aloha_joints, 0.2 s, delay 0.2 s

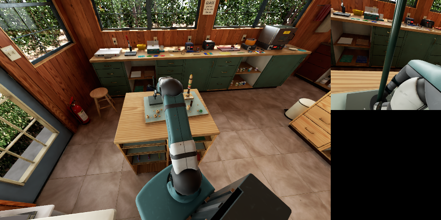R joints 23 48 80 5 44, 751 -262 93, 43 27 -86, 55 -84 1, 2, tips 15 34 124, 16 59 125, 6 44 74. Torso joints 649. Base. Camera 5 128 723, 58 -39 -71, -56 -83 0
[0.408, 0.837, 1.397, 0.095, 0.765, 0.02, 0.015, 0.034, 0.124, 0.016, 0.059, 0.125, 0.006, 0.044, 0.074, 0.649, 0.000, 0.000, 0.000]

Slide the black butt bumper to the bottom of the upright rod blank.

[0.408, 0.920, 1.385, 0.030, 0.764, 0.11, 0.013, 0.029, 0.125, 0.015, 0.065, 0.126, 0.006, 0.043, 0.074, 0.649, 0.000, 0.000, 0.000]
